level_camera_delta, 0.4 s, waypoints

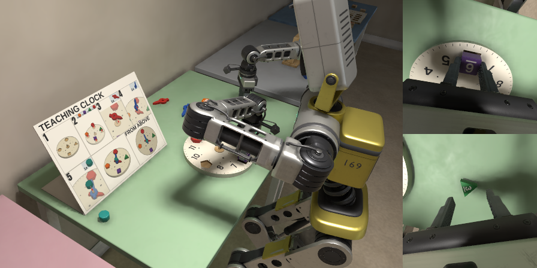R 237 761 1284, 0 100 0, -11 0 99, 62. L 222 798 972, 0 100 0, -51 0 -86, 34. Base. Camera 845, 5 60 80, 100 -8 0

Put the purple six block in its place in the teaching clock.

R500500500 L499503499500500500494 B499500500
